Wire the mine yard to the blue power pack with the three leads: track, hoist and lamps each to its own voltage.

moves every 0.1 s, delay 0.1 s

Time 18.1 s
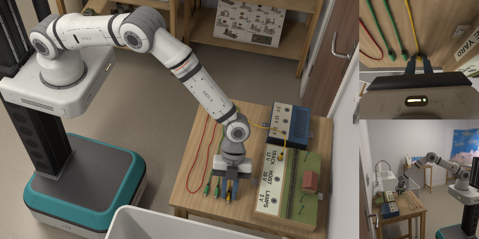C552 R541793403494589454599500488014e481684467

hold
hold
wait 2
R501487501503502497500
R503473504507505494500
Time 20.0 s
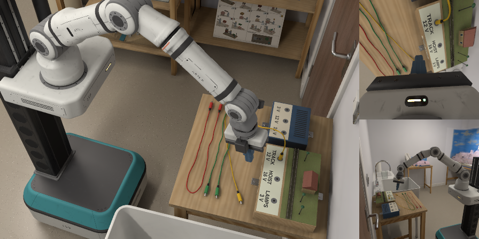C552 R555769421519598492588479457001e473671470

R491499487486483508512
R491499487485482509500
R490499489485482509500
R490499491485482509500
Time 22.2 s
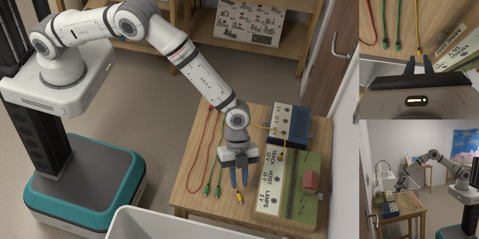C552 R548785406508589456598500518022e479678470

R501517492
R500510495
R501504497
R501502499
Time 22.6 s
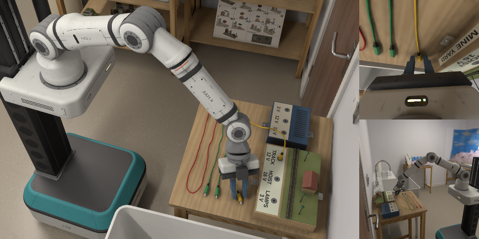C552 R549793403507590456598501518022e481685467

R500501500
hold
R499500500500500500478
hold
hold
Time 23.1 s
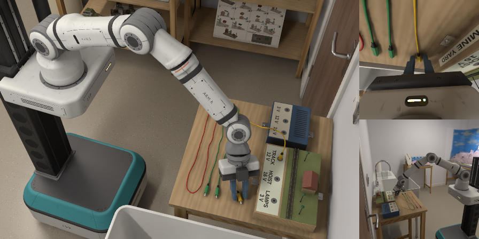C552 R549794402507589456598501518022e481685467

hold
hold
hold
hold
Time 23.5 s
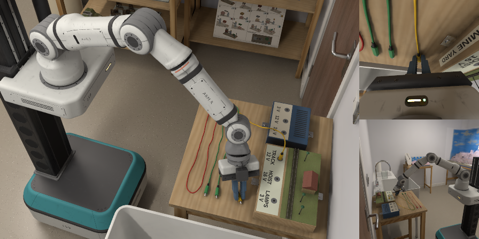C552 R549794402507589456598501518010e481685467

hold
R501487501504502498500
R503474503508506495500
R508464511513510492500
R513461519517513490500
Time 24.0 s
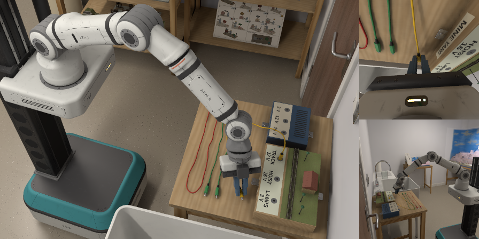C552 R550787404509592463599495511010e479682467

R517463525519514489500
R519470529520514488500
R521478532520514488500
R522484534520515488500
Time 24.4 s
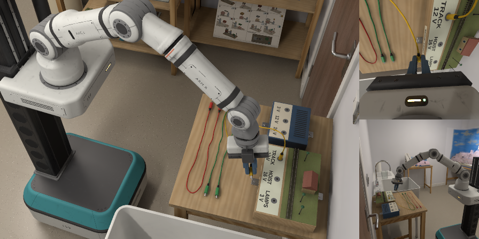C552 R558772415520597486597478486010e475676468

R522488536520515489500
R521489536520514488500
R521489535520514488500
R520489534520515488500
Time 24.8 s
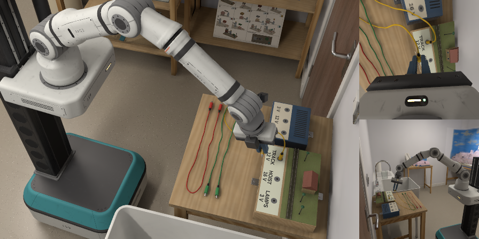C552 R567767430536593508586470458010e475673469

R520490534520515488500
R520490534520515488500
R520490534520514488500
R520491533520514488500
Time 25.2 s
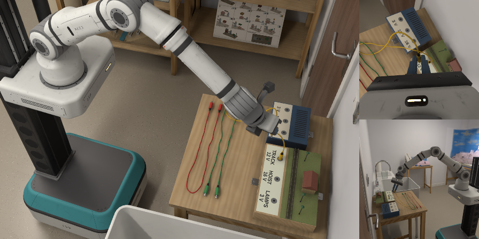C552 R576763445555580523568473432010e474670472

R521496533520515488500
R521500532519515488500
R522506531519515489500
R521509529519514489500
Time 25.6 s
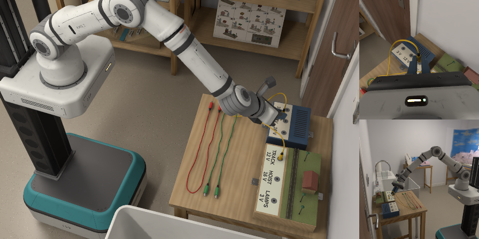C552 R585762459574561529547485413010e475670475

R518510524516511490500
R513508516511509493500
R507507509506505496500
R502506504
